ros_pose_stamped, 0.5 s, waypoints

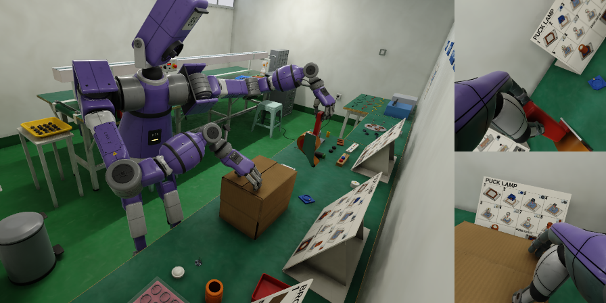R 388 214 1012, -5 43 -90, 96 26 7, 73, tips 17 4 124, 21 91 126, 4 92 125, -11 92 121. L 291 720 1142, -5 23 -97, -100 0 5, 15, tips 20 -26 125, 21 -58 125, 4 -55 125, -12 -49 119. Base. Camera 956 -329 1522, -70 54 -46, 57 82 8
right_pose: {position: {x: 0.3881, y: 0.2140, z: 1.0121}, orientation: {x: -0.588, y: -0.778, z: -0.159, w: 0.152}}
right_gripper: {position: 0.0726}
right_thumb: {thumb_x: 0.0166, thumb_y: 0.0037, thumb_z: 0.1243}
right_index: {index_x: 0.0210, index_y: 0.0908, index_z: 0.1257}
right_middle: {middle_x: 0.0042, middle_y: 0.0917, middle_z: 0.1252}
right_ring: {ring_x: -0.0111, ring_y: 0.0922, ring_z: 0.1212}
left_pose: {position: {x: 0.2908, y: 0.7204, z: 1.1417}, orientation: {x: -0.701, y: 0.703, z: 0.101, w: 0.065}}
left_gripper: {position: 0.0152}
left_thumb: {thumb_x: 0.0204, thumb_y: -0.0265, thumb_z: 0.1246}
left_index: {index_x: 0.0212, index_y: -0.0581, index_z: 0.1254}
left_middle: {middle_x: 0.0045, middle_y: -0.0553, middle_z: 0.1248}
left_ring: {ring_x: -0.0117, ring_y: -0.0490, ring_z: 0.1194}
base: {forward: 0.0000, left: 0.0000, turn_left: 0.000}

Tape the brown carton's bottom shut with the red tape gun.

right_pose: {position: {x: 0.3875, y: 0.2136, z: 1.0049}, orientation: {x: -0.590, y: -0.777, z: -0.154, w: 0.156}}
right_gripper: {position: 0.0739}
right_thumb: {thumb_x: 0.0154, thumb_y: 0.0031, thumb_z: 0.1241}
right_index: {index_x: 0.0210, index_y: 0.0910, index_z: 0.1257}
right_middle: {middle_x: 0.0042, middle_y: 0.0915, middle_z: 0.1252}
right_ring: {ring_x: -0.0120, ring_y: 0.0920, ring_z: 0.1213}
left_pose: {position: {x: 0.2819, y: 0.7751, z: 1.1220}, orientation: {x: -0.812, y: 0.560, z: 0.140, w: 0.092}}
left_gripper: {position: 0.0006}
left_thumb: {thumb_x: 0.0173, thumb_y: -0.0584, thumb_z: 0.1117}
left_index: {index_x: 0.0199, index_y: -0.0390, index_z: 0.1172}
left_middle: {middle_x: 0.0047, middle_y: -0.0480, middle_z: 0.1209}
base: {forward: 0.0000, left: 0.0001, turn_left: 0.000}
